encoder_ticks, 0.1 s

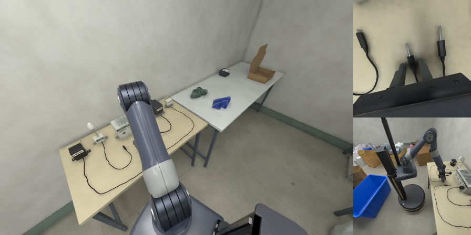R joints 31 55 97 18 16 -35, 469 -228 16, 25 -5 -97, -22 -97 0, 32. Torso joints 551. Base. Camera -14 82 782, 39 -62 -68, -84 -54 0
2405,2668,3149,2253,2226,1648,32,551,0,0,2048

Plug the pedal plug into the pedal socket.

2405,2668,3147,2249,2228,1652,0,550,0,0,2048
